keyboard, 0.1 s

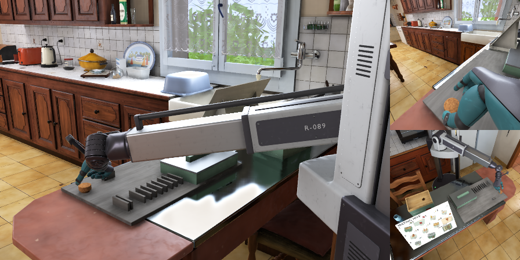R -347 488 1097, -57 79 21, 33 -1 94, 29, tips 15 15 122, 15 81 123, 6 36 87, -9 31 78, -18 32 70. Base. Camera 550, 0 29 96, 100 0 0

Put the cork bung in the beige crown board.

> f8 x1
